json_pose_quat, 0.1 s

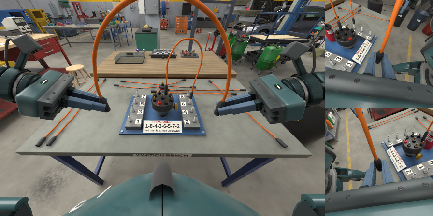R 322 -159 271, 18 85 -50, 98 -20 0, 15. L 325 159 281, 19 -85 -50, -98 -22 1, 15. Base. Head 0 43. Camera 112 0 465, 73 0 -68, 0 -100 0
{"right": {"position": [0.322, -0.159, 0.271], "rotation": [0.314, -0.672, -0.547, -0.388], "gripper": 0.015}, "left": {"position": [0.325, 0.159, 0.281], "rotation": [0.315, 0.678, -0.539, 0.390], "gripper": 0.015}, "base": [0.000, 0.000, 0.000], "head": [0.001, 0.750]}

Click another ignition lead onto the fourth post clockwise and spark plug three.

{"right": {"position": [0.322, -0.160, 0.271], "rotation": [0.314, -0.673, -0.547, -0.387], "gripper": 0.000}, "left": {"rotation": [0.314, 0.678, -0.539, 0.389], "gripper": 0.000}, "head": [-0.001, 0.750]}
